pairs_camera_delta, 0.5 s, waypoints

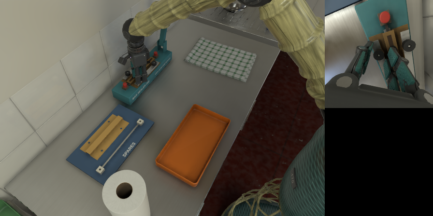R -101 -142 1058, 1 62 78, -39 -72 58, 36. Base. Camera 832, -1 -62 -78

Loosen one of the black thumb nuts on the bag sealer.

position x=+0 y=+2 z=+4 | base forward=+0 left=+0 turn_left=+0.0
